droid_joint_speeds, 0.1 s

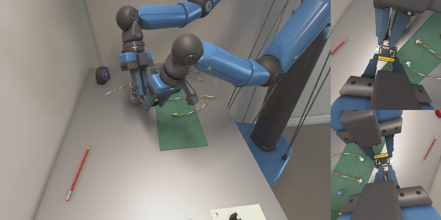R joints -23 58 41 27 -86 -91, 675 151 116, 1 50 -86, 90 37 22, 13. L joints 7 29 92 22 -101 -70, 651 201 94, 35 -33 -88, -91 -36 -22, 44. Torso joints 646. Camera 751 702 491, -20 -74 -64, -96 29 -3

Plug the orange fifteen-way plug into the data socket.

[-0.01, 0.06, -0.04, -0.12, -0.03, 0.01, 1.00, 0.04, -0.01, -0.01, 0.02, 0.01, -0.04, 0.64, 0.000]
